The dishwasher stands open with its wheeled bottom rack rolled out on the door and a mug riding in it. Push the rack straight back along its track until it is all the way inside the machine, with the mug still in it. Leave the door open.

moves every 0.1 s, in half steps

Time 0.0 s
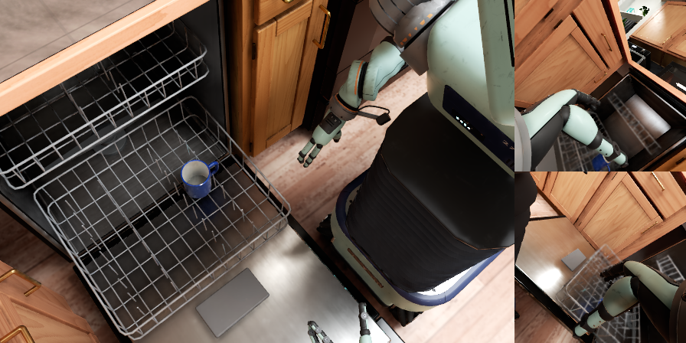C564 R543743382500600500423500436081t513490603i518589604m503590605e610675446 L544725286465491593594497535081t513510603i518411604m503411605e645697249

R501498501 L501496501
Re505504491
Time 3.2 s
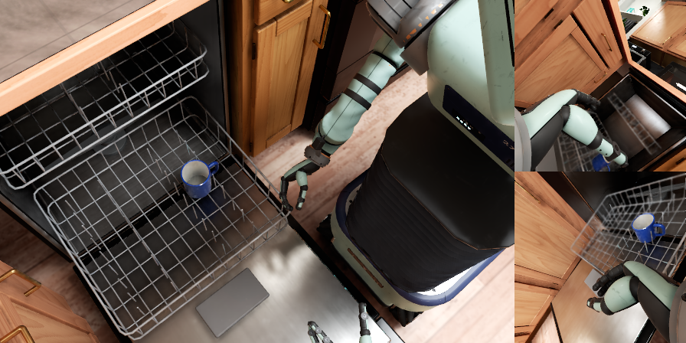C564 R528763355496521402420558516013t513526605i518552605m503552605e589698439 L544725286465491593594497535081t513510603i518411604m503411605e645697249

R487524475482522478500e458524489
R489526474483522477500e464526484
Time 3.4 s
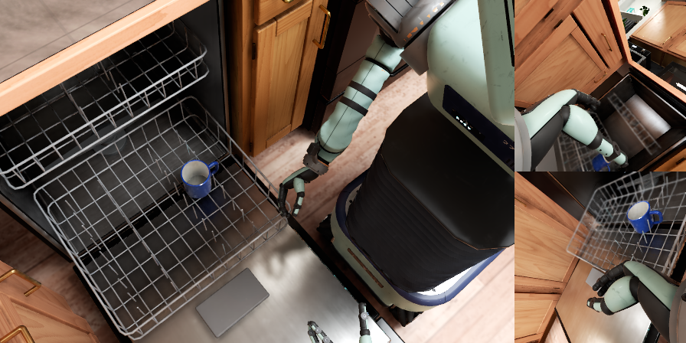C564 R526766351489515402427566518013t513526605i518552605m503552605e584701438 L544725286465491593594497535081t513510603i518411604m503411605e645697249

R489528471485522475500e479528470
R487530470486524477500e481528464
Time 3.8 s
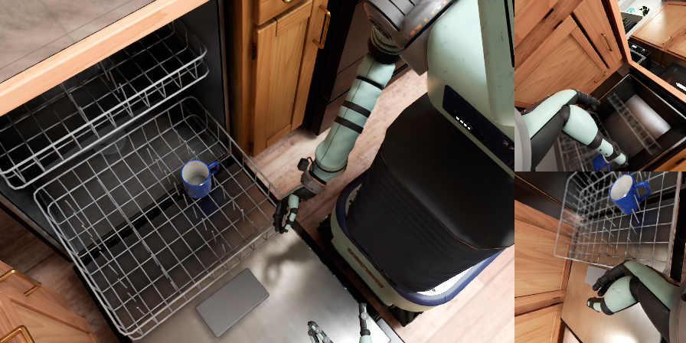C564 R522773344472509404445580524013t513527605i518552605m503552606e578707432 L544725286465491593594497535081t513510603i518411604m503411605e645697249

R483534466506528478500
R484530464512528481500
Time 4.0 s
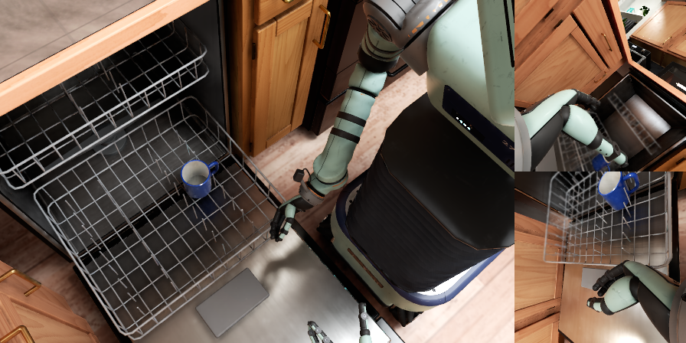C564 R520777340462515408455583532013t513527605i518552605m503552606e573710428 L544726286465491593594497535081t513510603i518411604m503411605e645697249

R484528467518528483500
R484526470522528487500
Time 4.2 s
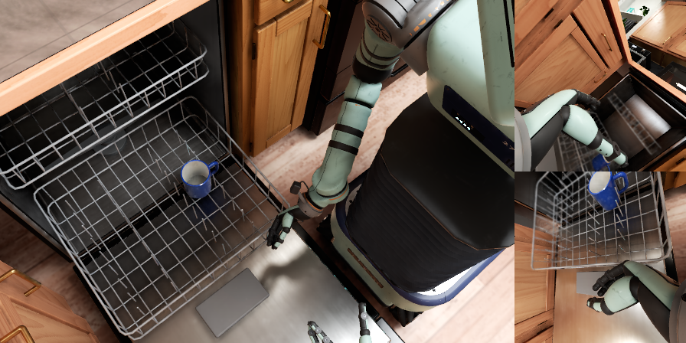C564 R517781336454523414464583542013t513527605i518552605m503552606e570713422 L544725286465491593594497535081t513510603i518411604m503411605e645697249

R487522472524526492500e475522438
R487520475527526494500e461520438
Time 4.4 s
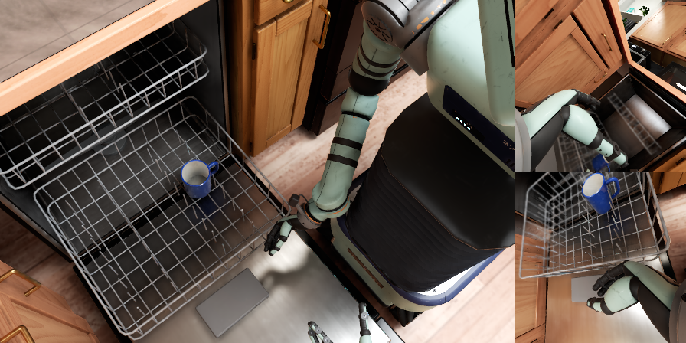C564 R516784333447532422471580553013t513527605i518552605m503552606e568715416 L544725286465491593594497535081t513510603i518411604m503411605e645697249

R487518478530526497500e457518434
R488516481528526498500e455514430
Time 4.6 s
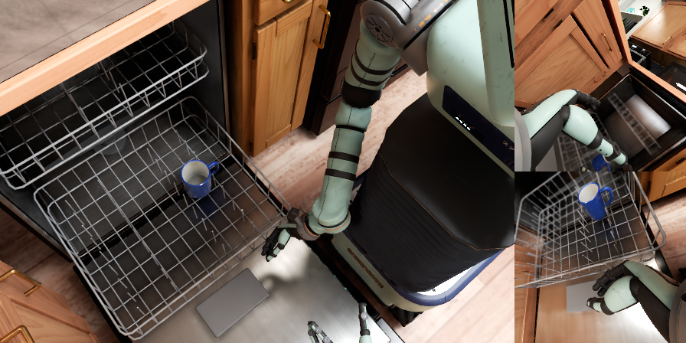C564 R514786331440541432477573564013t513527605i518552605m503552606e563717409 L544726286465491593594497535081t513510603i518411604m503411605e645697249

R488516484528524501500e455510427
R488514486530524503500e465506420
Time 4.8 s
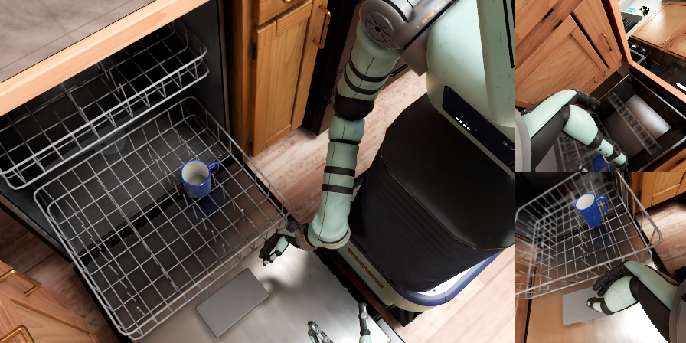C564 R513789330433547442483565574013t513527605i518552605m503552606e558718401 L544726286465491593594497535081t513510603i518411604m503411605e645697249

R488514489530524503500
R488514489530522503500
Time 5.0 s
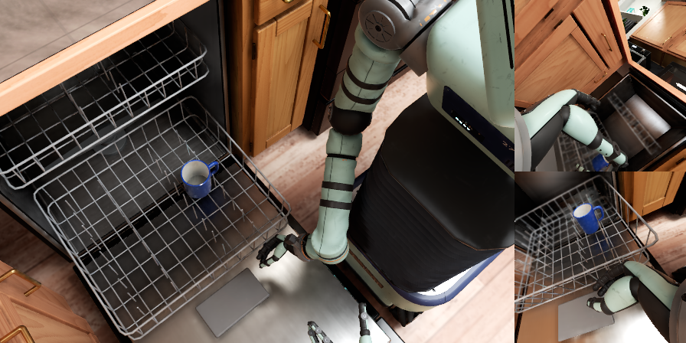C564 R511791329428552454489556582013t513527605i518552605m503552606e556719392 L544725286465491593594497535081t513510603i518411604m503411605e646697249

R491510492527520503500
R494508495523516504500
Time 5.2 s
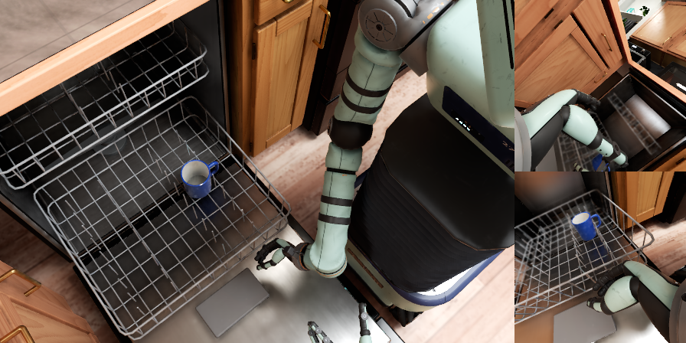C564 R510792328425555462493550587013t513527605i518552605m503552606e555718383 L544725286465491593594497535081t513510603i518411604m503411605e646697249

R494506497516512503500
R496502499510508504500
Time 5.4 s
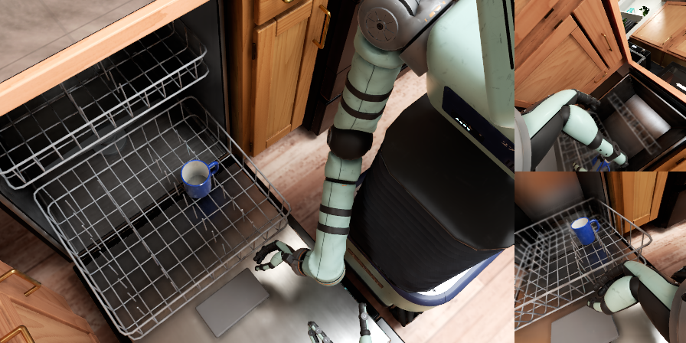C564 R509793328422556471497543590013t513527605i518552605m503552606e554716376 L544726286465491593594497535081t513510603i518411604m503411605e646697249

hold
R500496503501502499500
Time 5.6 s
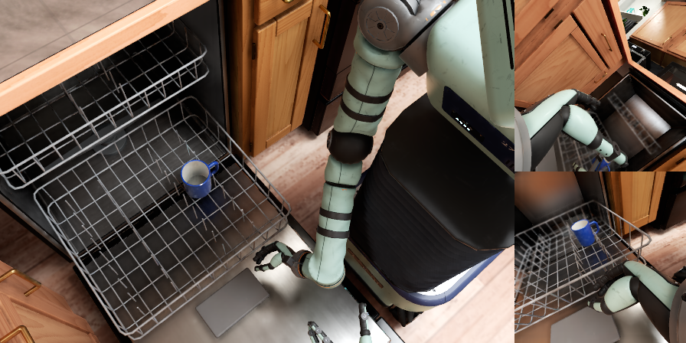C564 R509794328421555472497542591013t513527605i518552605m503552606e554716373 L544725286465490593594497535081t513510603i518411604m503411605e646697249

hold
hold
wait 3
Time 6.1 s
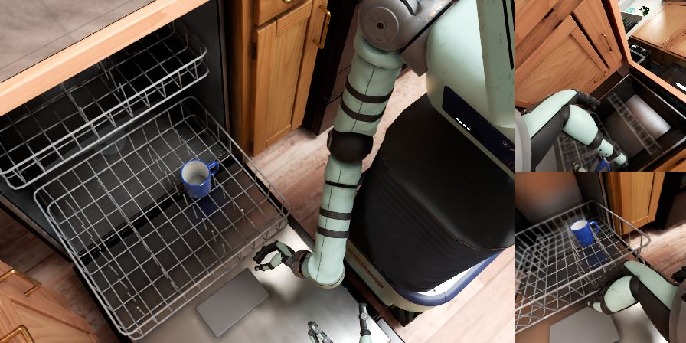C564 R509793328422556473498541591013t513527605i518552605m503552606e554716373 L544725286465491593594497535081t513510603i518411604m503411605e646697249

R500494503
hold
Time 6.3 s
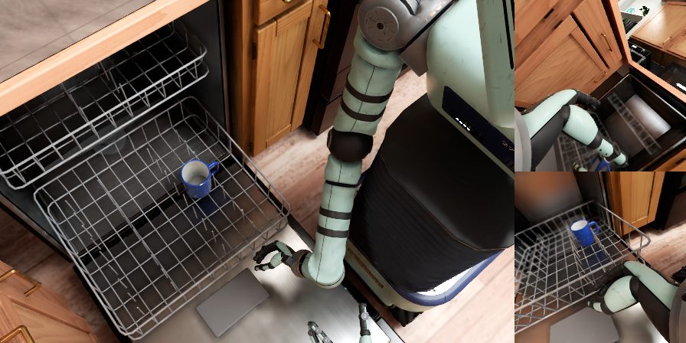C564 R509793328422556473498541591013t513527605i518552605m503552606e554716374 L544725286465491593594497535081t513510603i518411604m503411605e646697249

hold
hold
R503510503e496510496 L500510503e491504489
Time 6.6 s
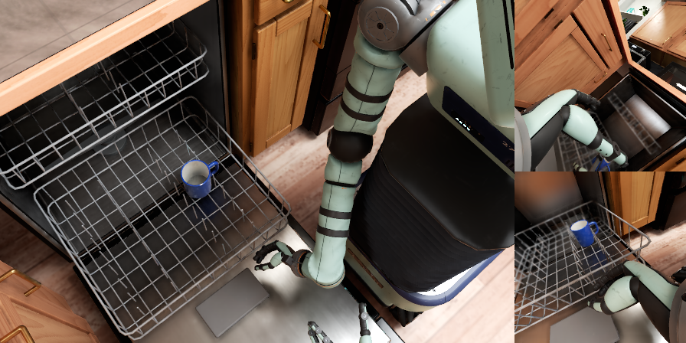C564 R509793328422556473498541591013t513527605i518552605m503552606e554716374 L544725286465491593594497535081t513510603i518411604m503411605e646697249

R504526504501500499500e495532503 L502526504501500499500e485514475
R503532503e495550512 L501532501e485522465
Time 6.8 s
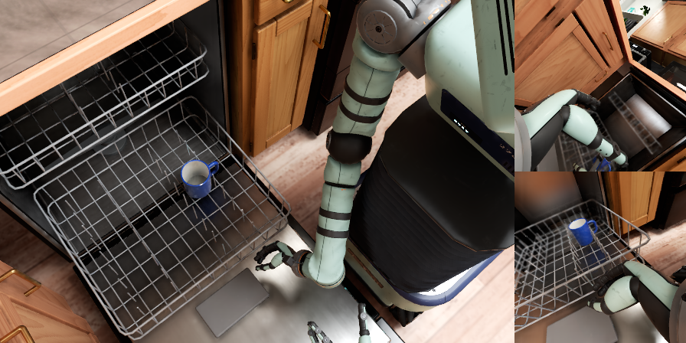C564 R510797329422557473498541591013t513527605i518552605m503552606e554719374 L544729286465490593594496535081t513510603i518411604m503411605e644698246

R497520500e494546513 L499520499e487516467
R494500497497500503500e496524507 L500500500497500503500e487500475
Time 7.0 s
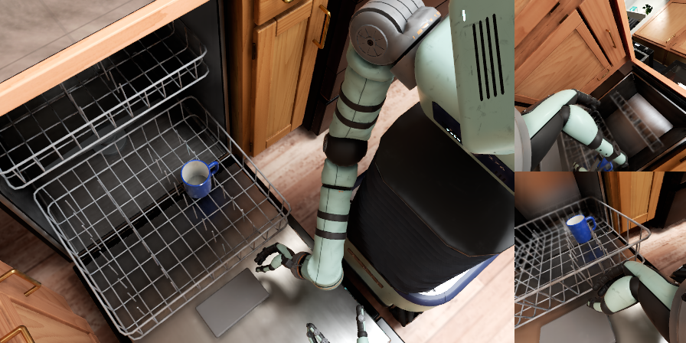C564 R510800329423557473499541591013t513527605i518552605m503552606e553725376 L544732286464490593593495535081t513510603i518411604m503411605e643700242

R497490497 L500490503
R500492500 L500492503
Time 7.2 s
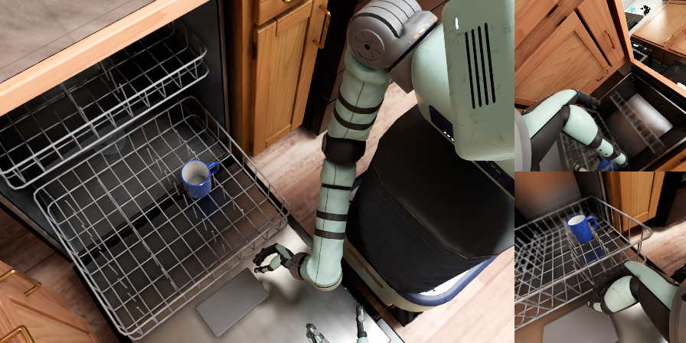C564 R509799328422556473498542591013t513527605i518552605m503552606e553726377 L544731286465491593594497535081t513510603i518411604m503411605e642699241

hold
hold
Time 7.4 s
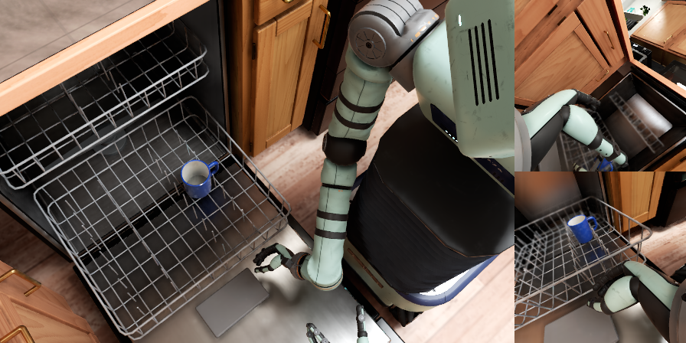C564 R509799328422556473498542591013t513527605i518552605m503552606e553725377 L544731286465491593594497535081t513510603i518411604m503411605e642699241

R490502508
R480504517
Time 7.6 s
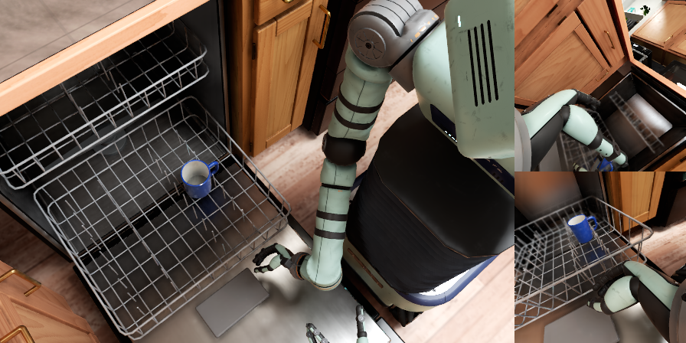C564 R508799329422556473498542591013t513527605i518552605m503552606e553725377 L544731286465490593594497535081t513510603i518411604m503411605e642699241

R478502521
R481498524
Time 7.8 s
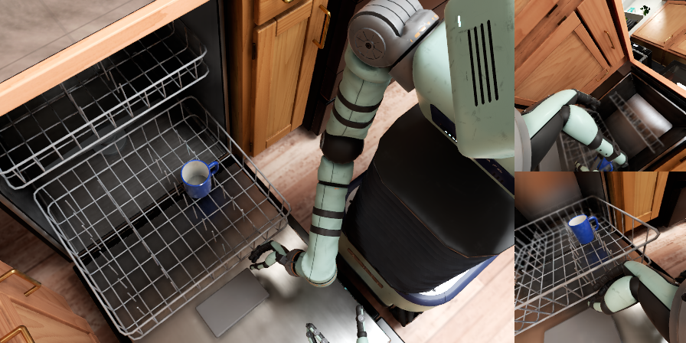C564 R506800331422556473498542591013t513527605i518552605m503552606e552726379 L544731286465491593594497535081t513510603i518411604m503411605e642699241

R481496524
R480498525500502500500
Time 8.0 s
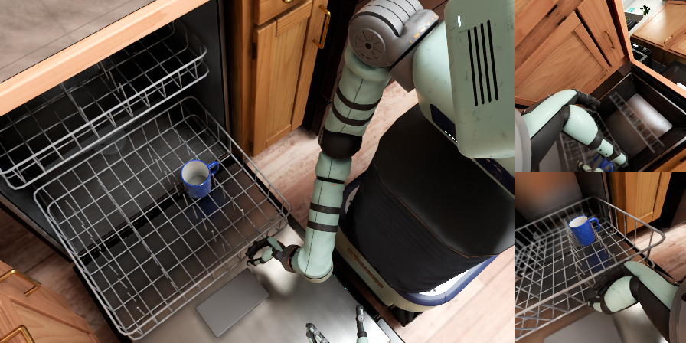C564 R504800334422556473498542591013t513527605i518552605m503552606e551726381 L544731286465490593594497535081t513510603i518411604m503411605e642699241

R473498533500504500500
R467498543501504499500
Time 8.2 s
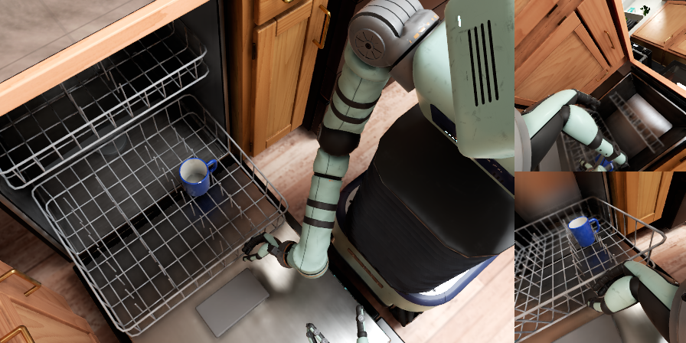C564 R501800337421556474499541591013t513527605i518552605m503552606e550726384 L544731286465490593594497535081t513510603i518411604m503411605e642699241

R460496550501506499500e478500531
R454496558500508500500e473498533
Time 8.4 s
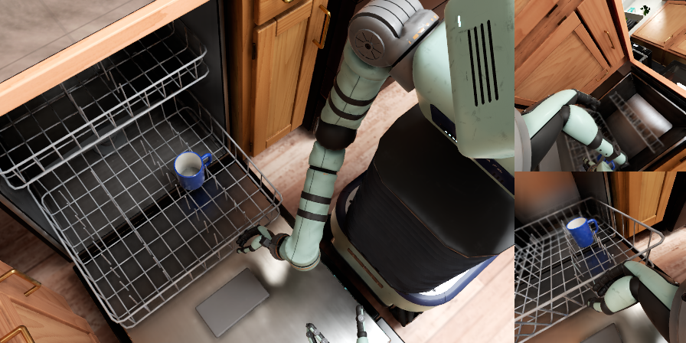C564 R496800343421557476502541591013t513527605i518552605m503552606e548726388 L544731286465490593594497535081t513510603i518411604m503411605e642699241

R446498567500510500500e475498537
R439498574501512499500e474496538
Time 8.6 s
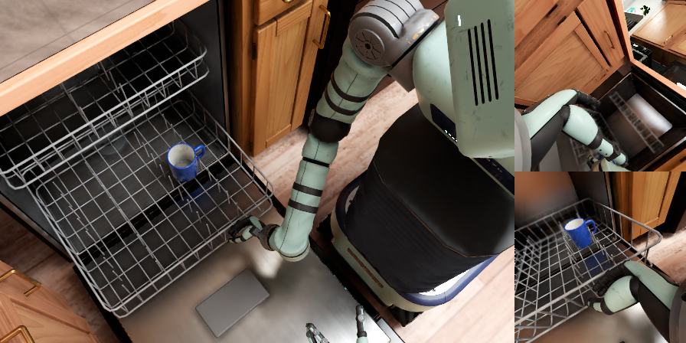C564 R490800350420557479505541591012t513527605i518551605m503552606e546726392 L544731286465490593594497535081t513510603i518411604m503411605e642699241

R437496576501512499500e472494537
R439496574500510500500e473490533 L501496501
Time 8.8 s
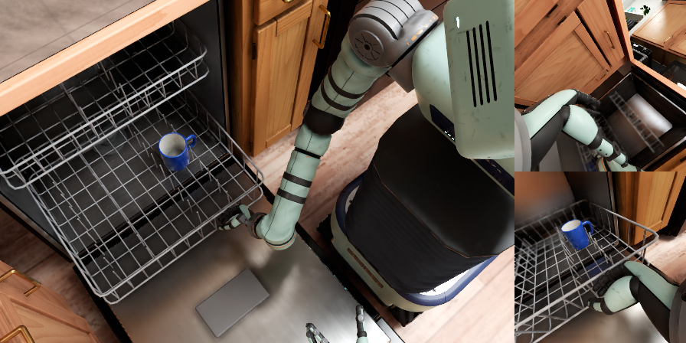C564 R483800358420558483510541591013t513527605i518552605m503552606e543725397 L544731286465491593594497535081t513510603i518411604m503411605e642700241

R439498577500510500500i500502500e472488528
R439496577500512497500
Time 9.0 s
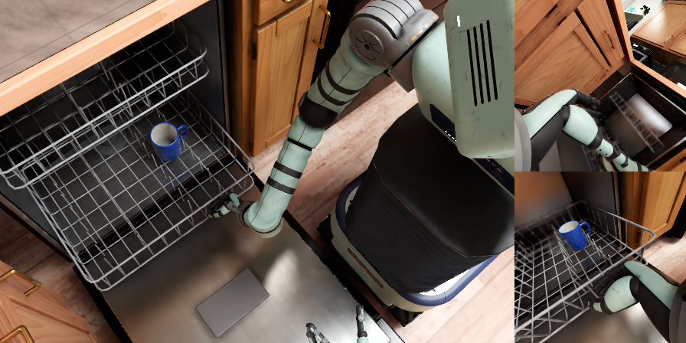C564 R476800367420558486513541590013t513527605i518551605m503552606e540724400 L544731286465491593594497535081t513510603i518411604m503411605e642699241

R437496576500512497500
R437496576501510499500
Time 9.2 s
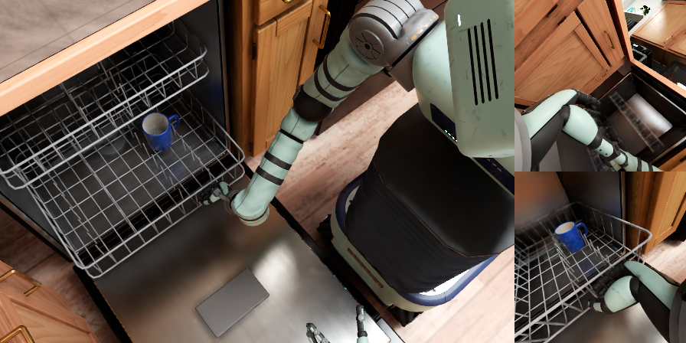C564 R469800376420559490518540590013t513527605i517552605m503552606e537723403 L544731286465491593594497535081t513510603i518411604m503411605e642699241

R440496573501510499500
R443496570500510500500
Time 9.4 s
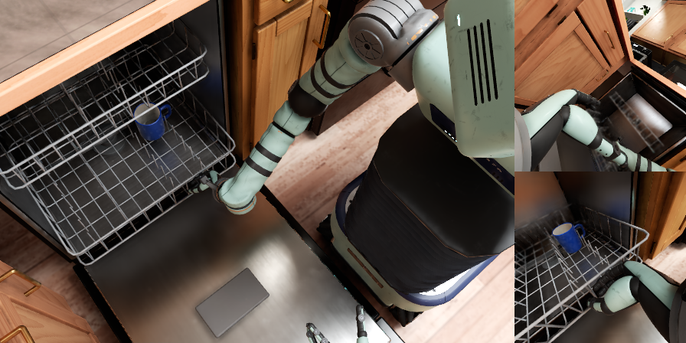C564 R462800384420559493522540589013t513527605i517553605m503552606e534721405 L544731286465491593594497535081t513510603i518411604m503411605e642699241

R448496564500510500500i501500501
R455496556500510497500e466486499
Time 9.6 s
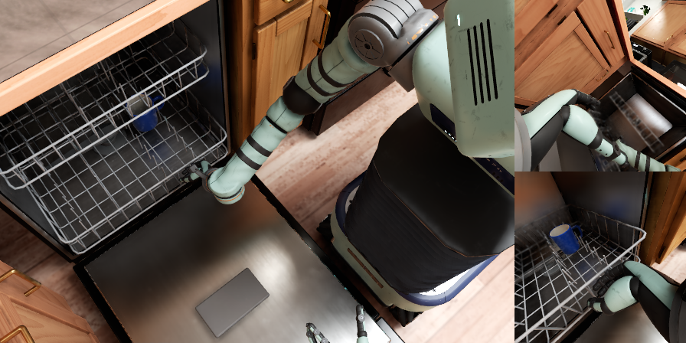C564 R456800391420559496525540588013t513527605i518553605m503552606e531720406 L544731286465491593594497535081t513510603i518411604m503411605e642699241

R463496547501508499500e467488498
R468496541500506500500e474490493
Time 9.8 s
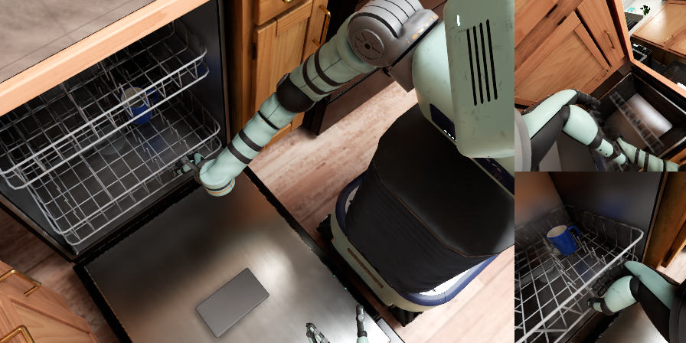C564 R452800397420560499528540587013t513527605i518553606m503552606e527719406 L544731286465491593594497535081t513510603i518411604m503411605e642699241

R475496531500504500500
R480494522500504500500i499500500
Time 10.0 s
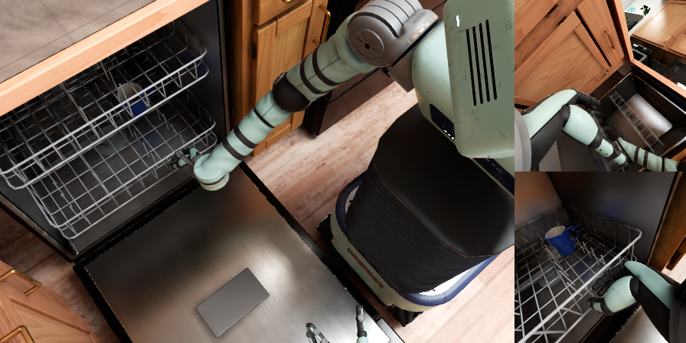C564 R449800400420560500530540587013t513527605i518552606m503552606e525718405 L544731286465491593594497535081t513510603i518411604m503411605e642699241

R489496515
R493496510i500501500
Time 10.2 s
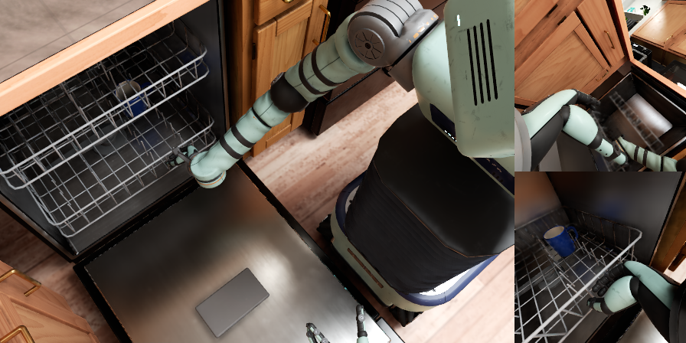C564 R448800402420560501531540586011t513527605i517549605m503552606e524718405 L544731286465491593594497535081t513510603i518411604m503411605e642699241

Ri501504501
Ri501506501
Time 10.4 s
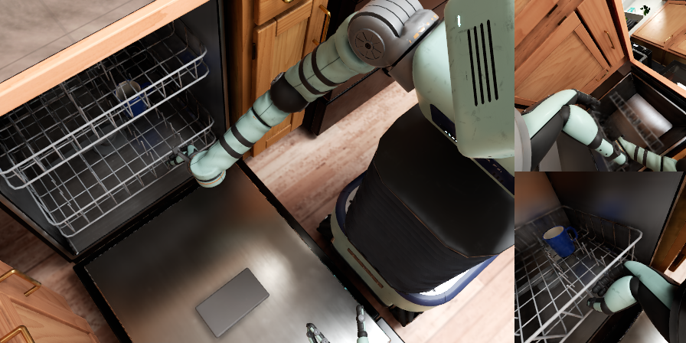C564 R447800403420560501531540586011t513527605i517547604m503552606e524718405 L544731286465491593594497535081t513510603i518411604m503411605e642699241

R495494503i501507501
Ri502508502
R496494502t500498500i502510502m500502500
R505494491t500492500i503518502m500508500
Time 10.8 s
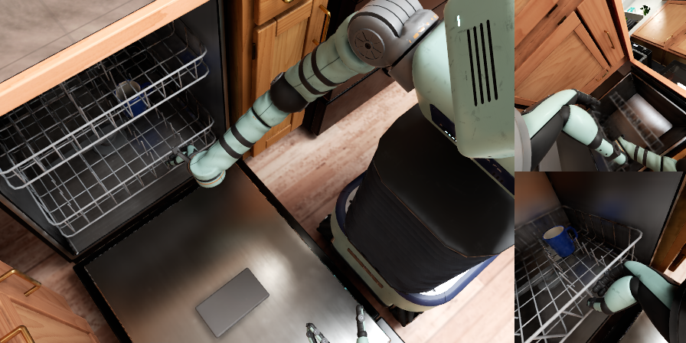C564 R447800402420560501531540586012t513526605i517549604m503552606e524718405 L544731286465491593594497535081t513510603i518411604m503411605e642699241

R519492476t500487500i503526501m500513500
R540488455t500483500i503530498m500516500
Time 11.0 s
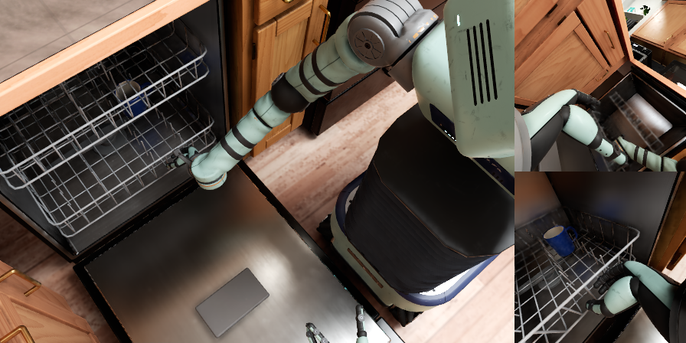C564 R449800400420560501531540586028t513520605i519563606m503559606e525718405 L544731286465491593594497535081t513510603i518411604m503411605e642699241

R553478438t500482500i500519499m500518500
R560466427t500481500i498512500m500518500e526510507
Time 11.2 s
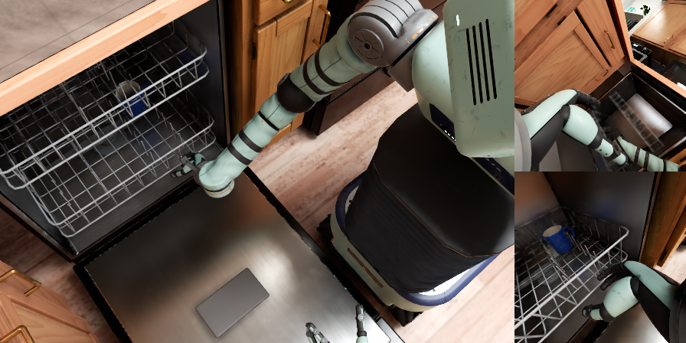C564 R455798393420560501531540586052t513510605i520579604m503569606e529720406 L544731286465491593594497535081t513510603i518411604m503411605e642699241

R561456426t500481499i498506502m500519500e520508507
R555452436t500485498i498504500m500515499e516506503
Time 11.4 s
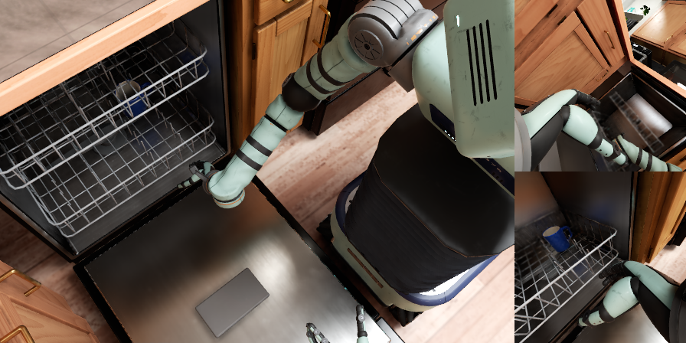C564 R462793385420560501531540586072t513498605i518584605m503581606e532720408 L544731286465491593594497535081t513510603i518411604m503411605e642699241

R543452450i499505499m500509499
R531460463i500504499
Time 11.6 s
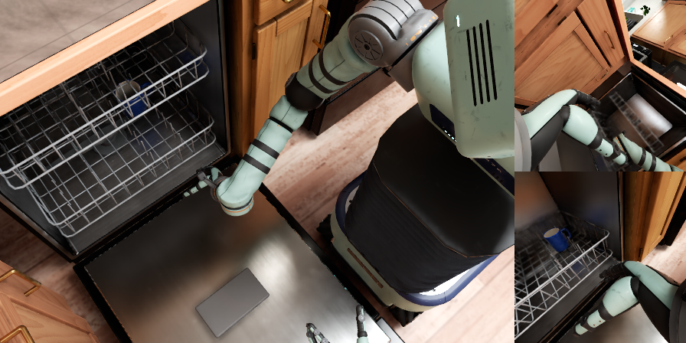C564 R466788379420560501531540586081t513491604i518586605m503589605e533721409 L544731286465491593594497535081t513510603i518411604m503411605e642699241

R519474476
R508486488
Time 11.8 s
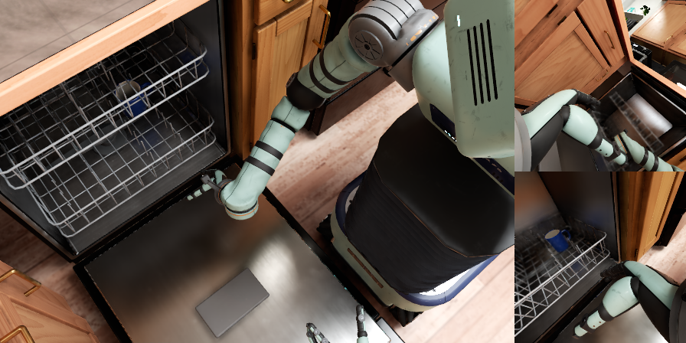C564 R469785376420560501531540586081t513490603i518589604m503590605e533721409 L544731286465491593594497535081t513510603i518411604m503411605e642699241

hold
hold
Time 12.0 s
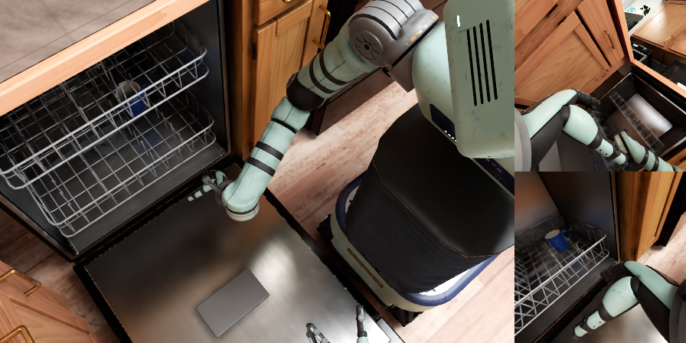C564 R469785376420560501531540586081t513489603i518589604m503590605e533721408 L544731286465491593594497535081t513510603i518411604m503411605e642699241

R501496501
hold
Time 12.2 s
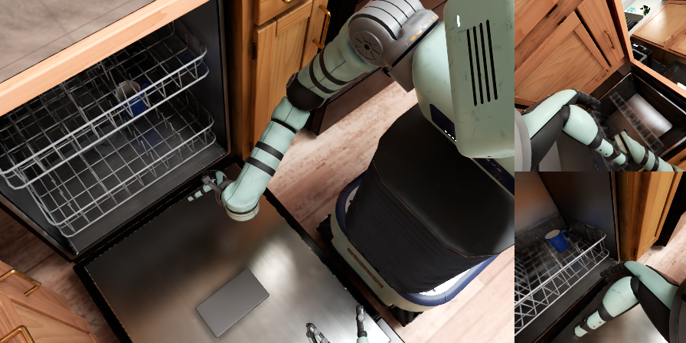C564 R469785376420560501531540586081t513489603i518589604m503590605e534721409 L544731286465491593594497535081t513510603i518411604m503411605e642699241

hold
hold
